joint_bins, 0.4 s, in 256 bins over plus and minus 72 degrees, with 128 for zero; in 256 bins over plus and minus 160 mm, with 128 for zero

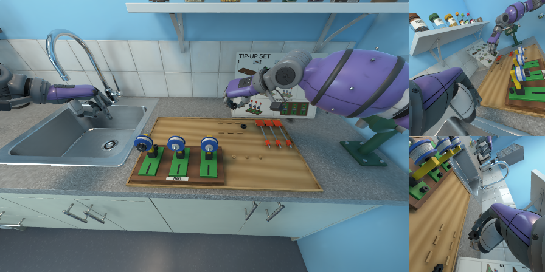R joints 114 45 -87 96 80 -42 -29, 622 -96 152, 52 -7 -85, 27 96 9, 18, tips 15 29 124, 24 63 125, 6 61 125, -10 43 56. L joints 111 78 -85 86 137 -57 -55, 519 334 161, 14 -32 -94, -61 72 -33, 0, tips 21 -44 80, 17 -48 124, 6 -44 74, -10 -40 66. Torso joints 447. Base. Head 2 44. Camera 162 3 425, 72 3 -69, 4 -100 0

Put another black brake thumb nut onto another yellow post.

126 125 133 167 57 113 178 8 128 128 128 128 128 128 128 128 128 128 128 128 128 128 128 128 128 128 128 0 128 128 128 128 128 128 128 128 128 128 128 128 128 128 128 128 128 128
